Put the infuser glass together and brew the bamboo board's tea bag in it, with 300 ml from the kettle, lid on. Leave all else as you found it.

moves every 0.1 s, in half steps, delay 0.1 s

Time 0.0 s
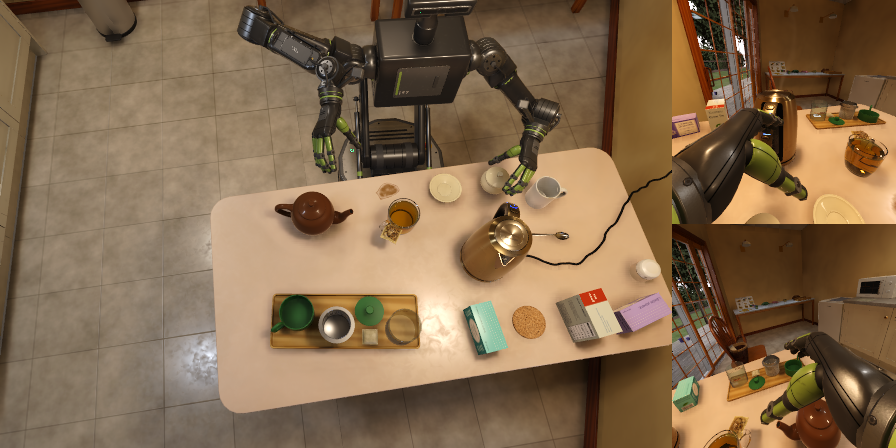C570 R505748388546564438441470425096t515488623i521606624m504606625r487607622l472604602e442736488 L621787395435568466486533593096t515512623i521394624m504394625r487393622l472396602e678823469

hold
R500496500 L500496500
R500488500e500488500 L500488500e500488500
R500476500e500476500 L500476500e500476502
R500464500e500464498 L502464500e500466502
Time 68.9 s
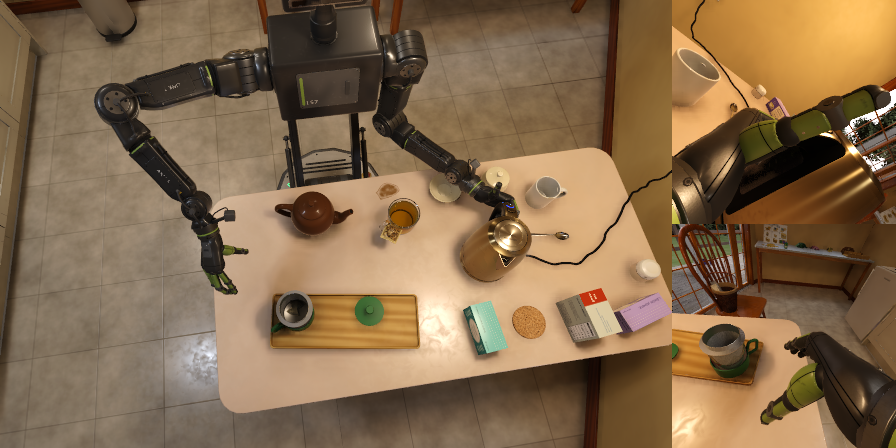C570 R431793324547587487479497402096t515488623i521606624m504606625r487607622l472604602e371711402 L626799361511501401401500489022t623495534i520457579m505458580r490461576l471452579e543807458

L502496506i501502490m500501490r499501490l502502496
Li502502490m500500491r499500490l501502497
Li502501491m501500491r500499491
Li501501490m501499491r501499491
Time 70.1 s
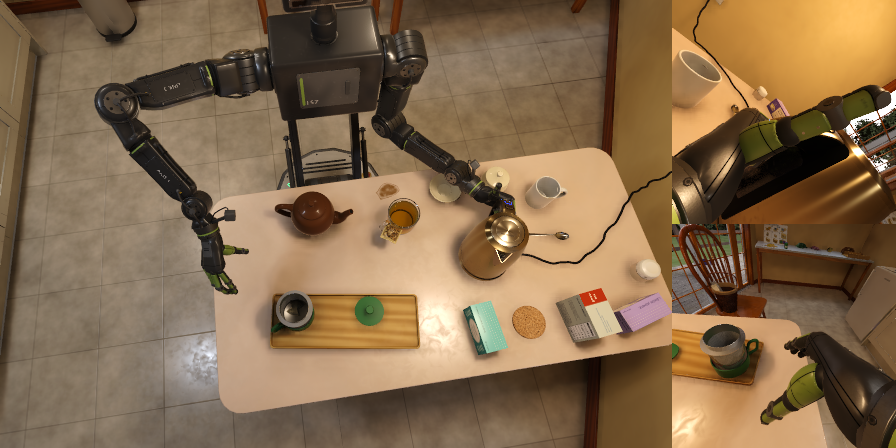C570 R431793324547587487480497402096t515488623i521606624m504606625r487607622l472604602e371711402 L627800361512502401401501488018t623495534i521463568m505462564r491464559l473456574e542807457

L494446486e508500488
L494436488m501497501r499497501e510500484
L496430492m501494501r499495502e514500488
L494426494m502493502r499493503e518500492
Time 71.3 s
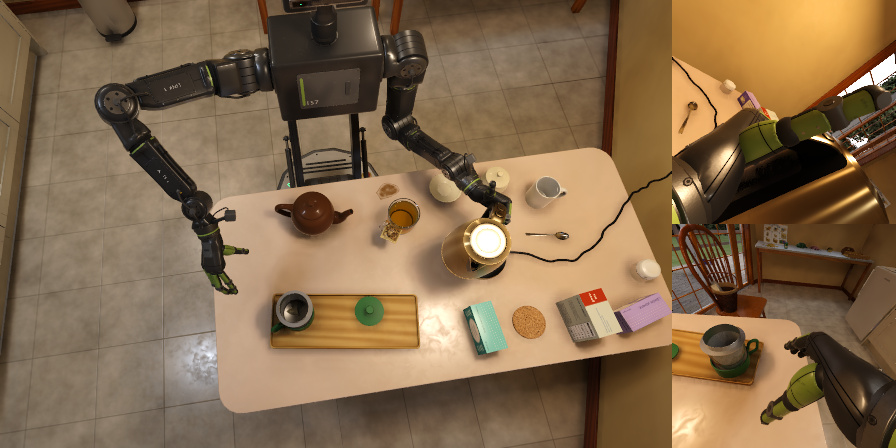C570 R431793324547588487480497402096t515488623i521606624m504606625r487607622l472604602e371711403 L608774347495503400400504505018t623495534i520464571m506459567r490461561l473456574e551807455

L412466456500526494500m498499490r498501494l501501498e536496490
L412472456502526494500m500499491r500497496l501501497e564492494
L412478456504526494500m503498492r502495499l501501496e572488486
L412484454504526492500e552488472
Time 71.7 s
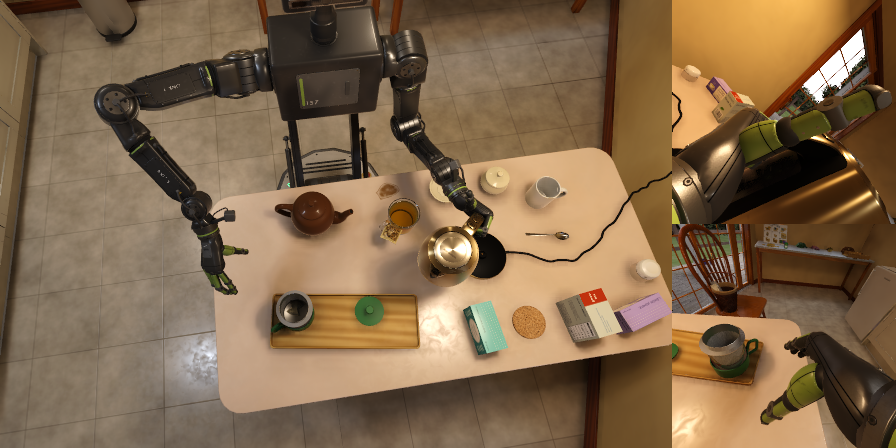C570 R431793324547587487479497402096t515488623i521606624m504606625r487607622l472604602e371711403 L588769336476507403404511525017t623495534i520465571m503462565r488466556l474457572e559806453

L412488454506526490500m502497499r502496502e528490460
L412486452506526490500m501494500r502495503
L410486452506526490500m501494500r501494502
L412486454506526490500m502495499
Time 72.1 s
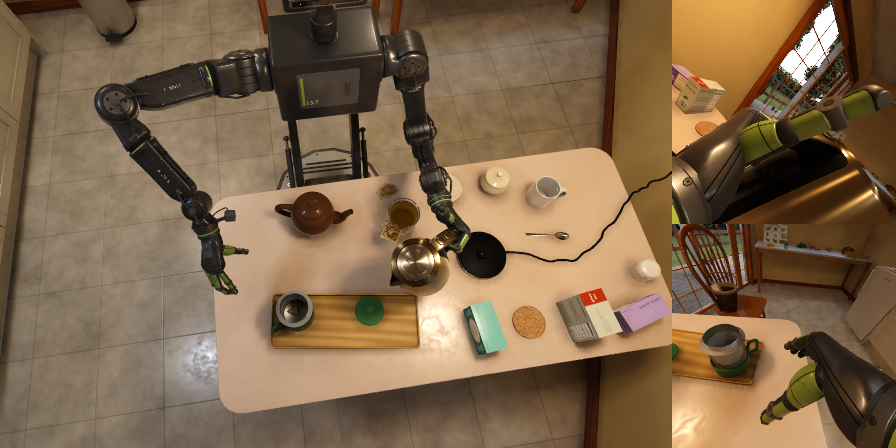C570 R431793324547587487479497402096t515488623i521606624m504606625r487607622l472604602e371711403 L568768326459515410412519543017t623495534i520464571m505461566r491463560l474457570e567804445

L412486454508526490500m501497496r499496497
L412484454510526488500m501499493r499499493
L412484452510524486500e518468422
L412484452512524486500
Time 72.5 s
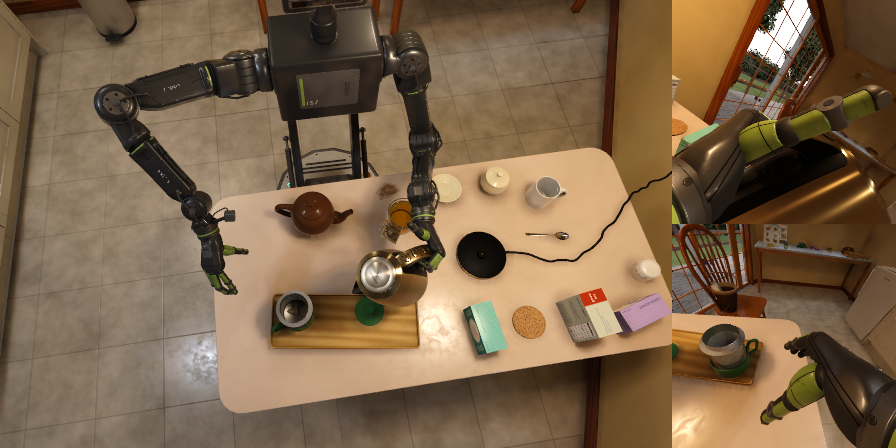C570 R431793324547587487479497402096t515488623i521606624m504606625r487607622l472604602e371711403 L547768315445526421425525561019t623495534i520464571m506459568r490460561l474457570e570800432

L416482454514522486500m498501495r499502497l500500499
L420480456514522484500m497501493r499502496l501501497
L430482460512518486500m496500491r499502495l502501496
L442482468512514490500m497499491r500500495l502501496
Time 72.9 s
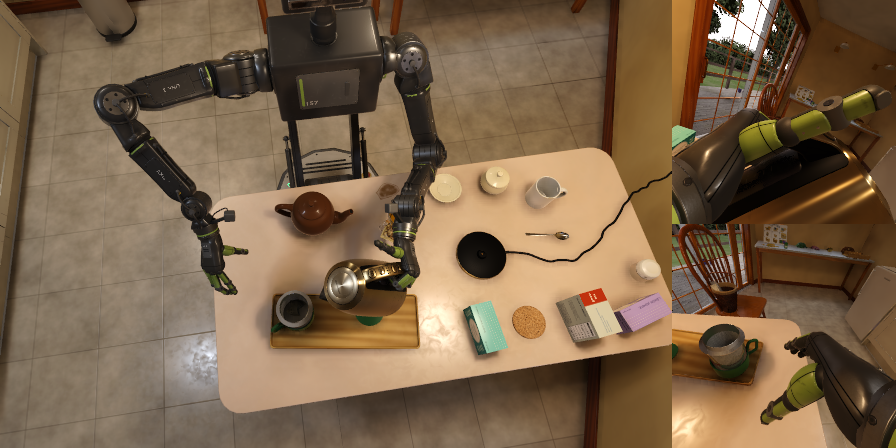C570 R431794324547587487479497402096t515488623i521606624m504606625r487607622l472604602e371711403 L528768304437541434440528575018t623495534i520465570m505460566r490463559l474457569e571792416

L458482478510512492500m500499491r501498496l501500496
L474482486506508494500m503498493r502496497l501500497
L490484496
L498486502504502502500
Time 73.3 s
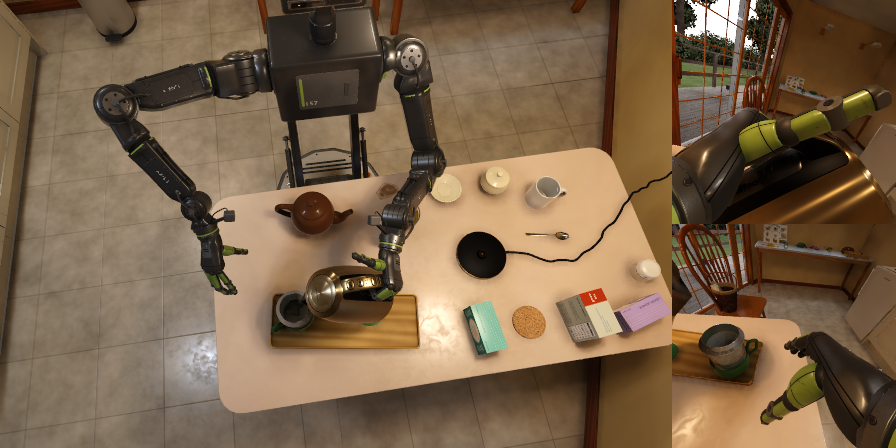C570 R430794324547587487479497402096t515488623i521606624m504606625r487607622l472604602e371711403 L517768298435549442449529581017t623495534i520464569m504462564r490464558l476458564e569786407

L502486506506500502500m501497500r499498501
Lm502495501r498497501
L504488504506500502500m502493501r498496501
Lm502494500r499495500
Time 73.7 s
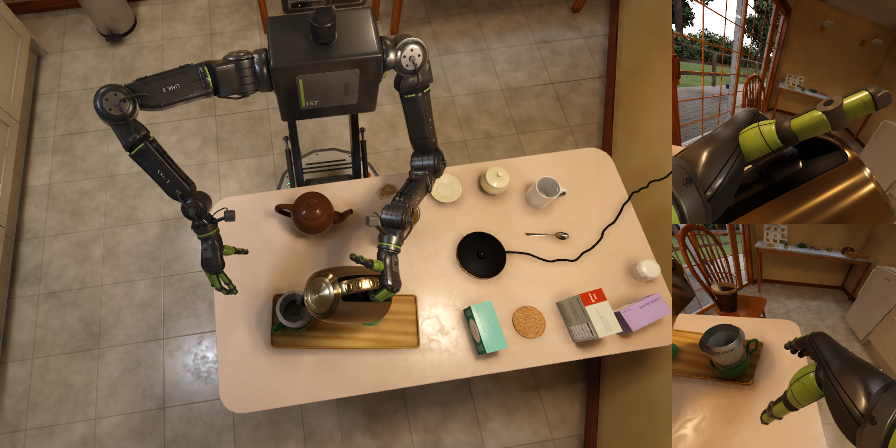C570 R431793324547587487480497402096t515488623i521606624m504606625r487607622l472604602e371711403 L517768298435550443450528582018t623495534i521464570m505461566r490463560l476458564e568786406

Lm501496497r500496498
Lm500499493r501497496
hold
hold
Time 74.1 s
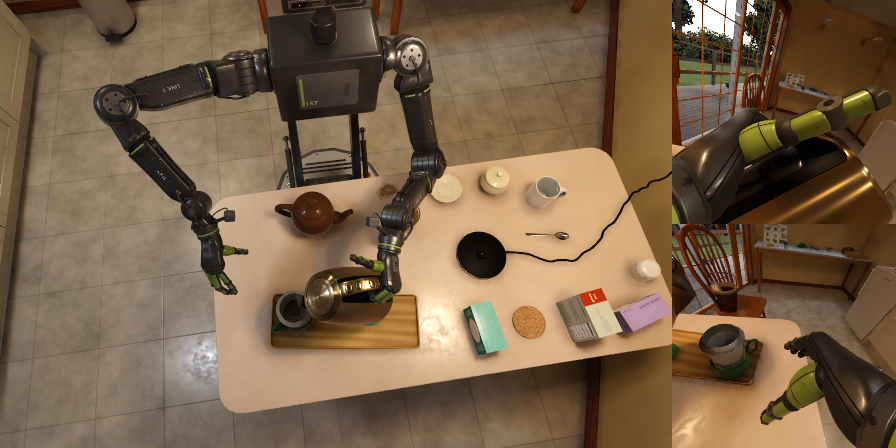C570 R431794324547587487480497402096t515488623i521606624m504606625r487607622l472604602e371711403 L517768298435551444450527582020t623495534i521464570m507457568r489461561l476458564e568785405

Lm498503494r501502497
Lm497503493r501503496
L502488506m496503493r501503495
Lm497501491r501501495
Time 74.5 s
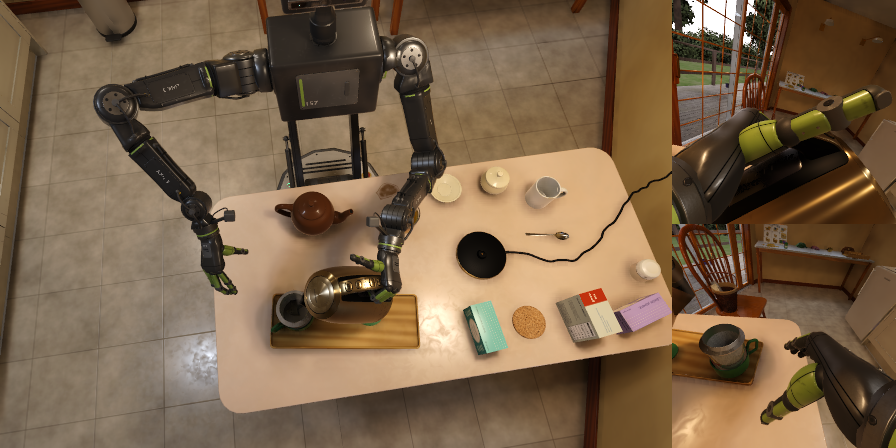C570 R431794324547587487480497402096t515488623i521606624m504606625r487607622l472604602e371711403 L517768298435551444450527582018t623495534i520464570m505461566r490463559l476458564e568785405

L502486506504500502500m500498492r501498496
L504488506m503497495r500496498
hold
L504490506504500500500
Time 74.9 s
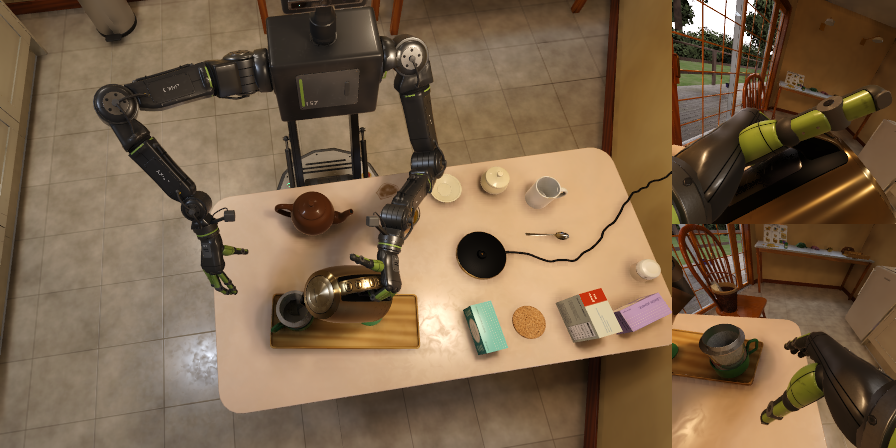C570 R431794324547587487480497402096t515488623i521606624m504606625r487607622l472604602e371711403 L517767298435551444450527582017t623495534i521464570m503463563r491465558l476458563e568785405

L500490506502500494500
L498490504500500488500
L492490504500500482500
L490490506498498474500e500488486
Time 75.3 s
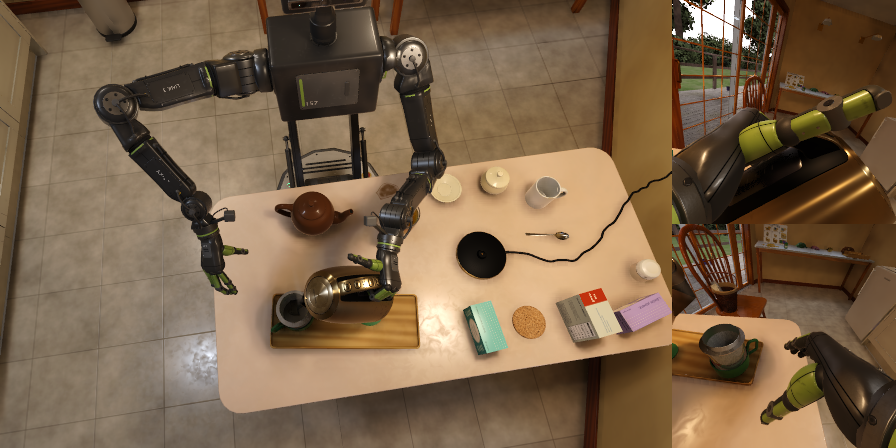C570 R431793324547587487480497402096t515488623i521606624m504606625r487607622l472604602e371711403 L516768298438554443451530582017t623495534i521464569m505463564r491464558l477458564e568785405

L488490506498498470500e498486484
L488490504498498468500e496484482
L486488502500498470500e494482480
L484484502500498472500e490482478
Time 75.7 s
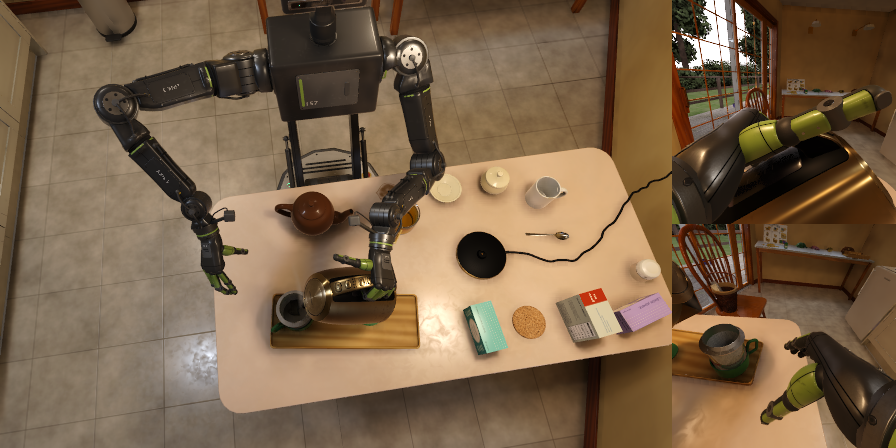C570 R431793324547587487480497402096t515488623i521606624m504606625r487607622l472604602e371711403 L514768298451564441458543580017t623495534i521464569m505462564r491464558l477458564e567783402

L484480502502498478500e490480478
L486480504504498482500e490480480
R502496504 L490478504504498486500e492480480
L492480504504498486500e494482482
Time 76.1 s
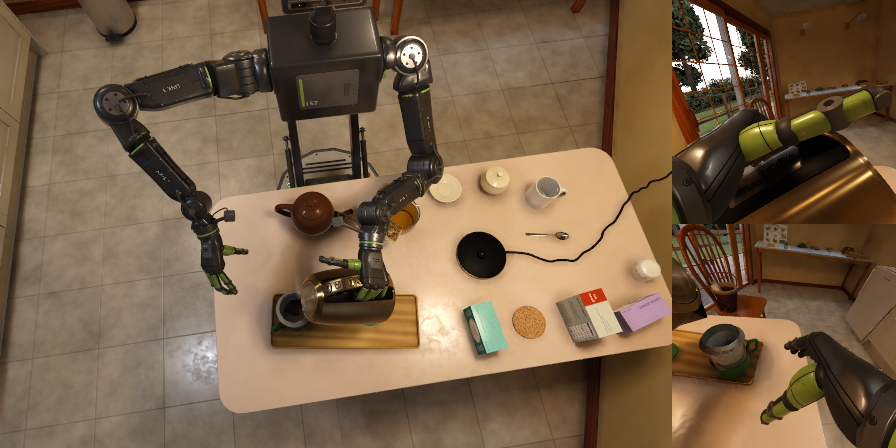C570 R431793324547587487480497402096t515488623i521606624m504606625r487607622l472604602e371711403 L510767298463570439465550579017t623495534i521464568m505462563r491464558l477458564e565780399

L492478502504498486500e492482482
L492476502504500488500e492480482
L492478504506500488500e492482484
L494480504504498488500e494482484
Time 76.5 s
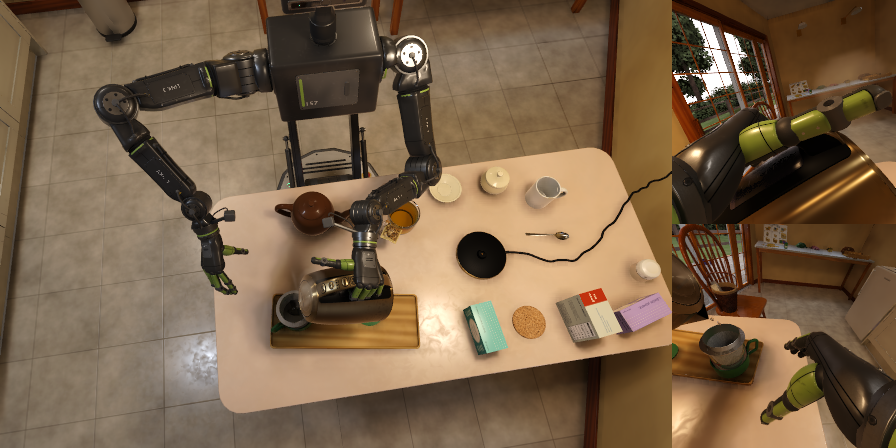C570 R431793324547587487479497402096t515488623i521606624m504606625r487607622l472604602e371711403 L508766297470573439470553579017t623495534i521463567m505462563r491464558l477458564e563778396

L496484504504498492500m500495502r499497501e496486488
L500486506m501493503r498496501e498492494
L502486506m501493503r498495501e500494496
Lm501494501r498495499e502494496
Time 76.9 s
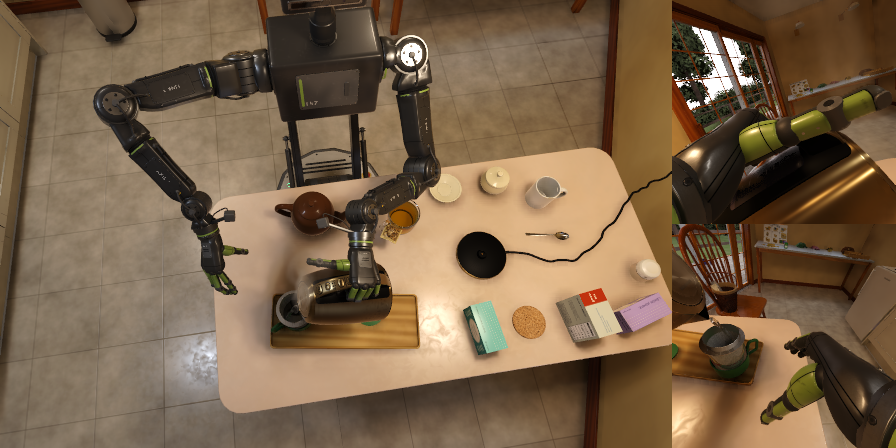C570 R431794324547587487480497402096t515488623i521606624m504606625r487607622l472604602e371711403 L507765297474575439472554579019t623495534i521463567m505460566r490463560l477459564e562776394

Lm500497497r499496497
Lm499501494r500498495
hold
Lm499505496r502502498
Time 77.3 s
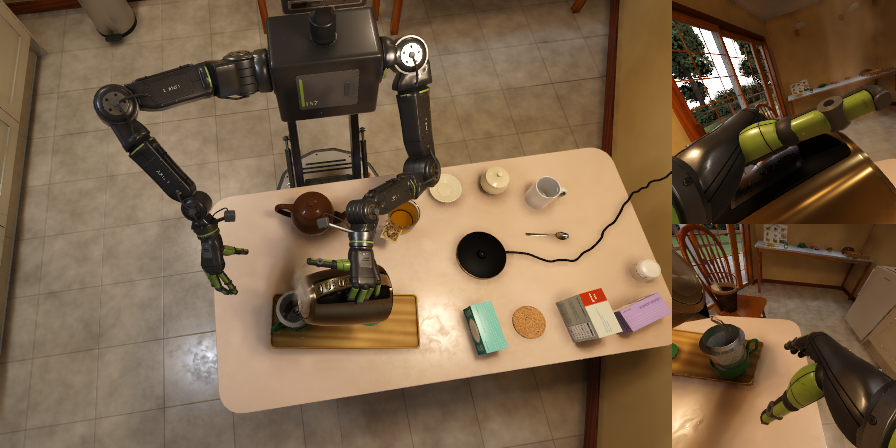C570 R431794324547587487480497402096t515488623i521606624m504606625r487607622l472604602e371711403 L507765297474575439472554579021t623495534i521463567m506456567r489461560l477458564e561776394

Lm500506495r502502498
Lm500506495r503501497
Lm501503494r502499496
Lm501499496r501497496
